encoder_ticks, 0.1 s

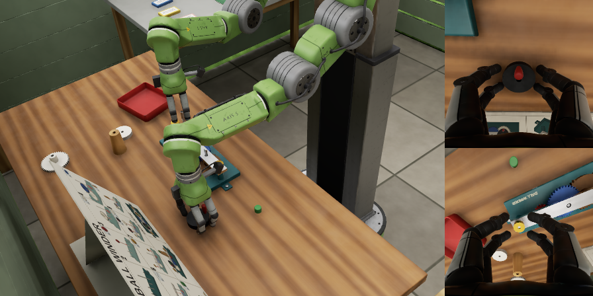R joints -13 -18 60 70 123 144 69, 456 -109 948, 0 0 -100, 38 92 1, 30, tips 19 -23 147, 18 23 146, -18 22 146, -18 -23 146. L joints -1 20 29 43 37 -112 -53, 595 188 864, 0 0 -100, 1 100 0, 58, tips 19 36 146, 18 -37 146, -18 -35 146, -18 36 146. Torso joints 800. Base. Camera 907 908 1780, -37 -65 -67, -82 57 -10
1898,1840,2726,2842,3453,3683,2832,30,19,-23,147,18,23,146,-18,22,146,-18,-23,146,2036,2274,2375,2539,2464,776,1448,58,19,36,146,18,-37,146,-18,-35,146,-18,36,146,800,0,0,2048

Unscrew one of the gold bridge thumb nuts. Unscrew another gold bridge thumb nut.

1898,1839,2726,2843,3453,3683,2832,30,19,-23,147,18,23,146,-18,23,146,-18,-23,146,2036,2262,2402,2546,2481,743,1465,57,19,36,146,18,-37,146,-18,-36,146,-18,37,146,800,0,0,2048
